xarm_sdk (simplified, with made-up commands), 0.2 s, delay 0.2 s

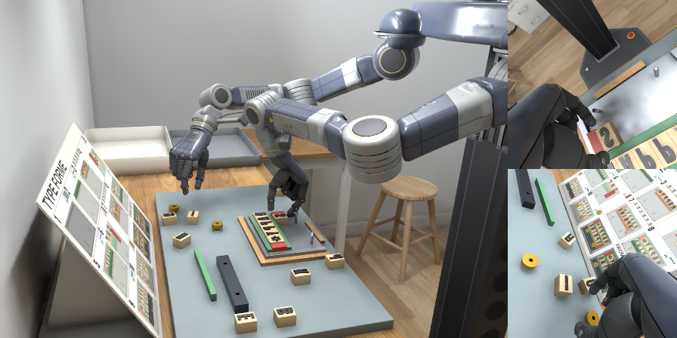R 624 -170 88, 9 11 -99, 64 75 14, 24, tips 15 20 124, 15 74 125, 7 43 74, -10 40 66, -21 39 60. L 430 -62 64, 30 1 -95, 95 1 30, 22, tips 15 -22 125, 15 -73 126, 6 -45 63, -10 -42 56, -22 -41 51. Base. Camera 756 858 518, -25 -90 -35, -97 26 3
right.set_servo_cartesian([624.1, -170.5, 87.9, 172.0, 0.0, 139.7])
right.set_gripper_position(210)
right.move_thumb(14.8, 20.0, 123.9)
right.move_index(15.2, 74.0, 125.0)
right.move_middle(6.7, 43.4, 73.8)
right.move_ring(-9.6, 40.2, 65.7)
right.move_little(-21.4, 39.1, 59.7)
left.set_servo_cartesian([430.2, -61.6, 63.9, 162.3, -0.2, 90.8])
left.set_gripper_position(192)
left.move_thumb(14.7, -22.2, 124.6)
left.move_index(15.3, -72.8, 125.5)
left.move_middle(6.3, -44.9, 62.7)
left.move_ring(-9.9, -42.1, 56.4)
left.move_little(-21.9, -41.5, 51.0)
base.move(0.0, 0.0, 0.0)

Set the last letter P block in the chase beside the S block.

right.set_servo_cartesian([628.5, -155.3, 87.8, 173.6, -0.1, 138.7])
right.set_gripper_position(211)
right.move_thumb(15.2, 19.5, 124.3)
right.move_middle(6.7, 43.4, 74.0)
right.move_ring(-9.7, 40.2, 65.5)
right.move_little(-21.3, 39.1, 59.0)
left.set_servo_cartesian([427.3, -47.6, 81.8, 164.0, 0.7, 90.7])
left.set_gripper_position(215)
left.move_thumb(14.8, -19.4, 124.6)
left.move_index(15.3, -73.4, 125.5)
left.move_middle(6.3, -42.9, 72.7)
left.move_ring(-9.8, -40.2, 64.2)
left.move_little(-21.0, -39.3, 56.2)
base.move(0.0, 0.1, 0.0)
